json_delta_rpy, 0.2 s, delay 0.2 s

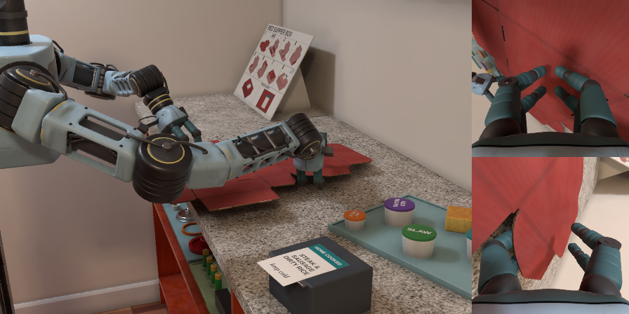R 678 -114 931, 44 70 -56, 29 47 83, 60, tips 19 -38 131, 19 38 131, -19 38 131, -19 -38 131. L 416 35 931, 38 -50 -78, -26 75 -61, 11, tips 19 14 131, 19 -14 131, -19 -14 131, -19 14 131. Base. Camera 178 -1279 1389, 24 91 -33, 96 -27 -3

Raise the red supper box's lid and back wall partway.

{"left": {"position": {"x": 2.3, "y": 2.4, "z": -16.3}, "rotation": {"roll": -1.3, "pitch": 0.4, "yaw": 1.4}}}
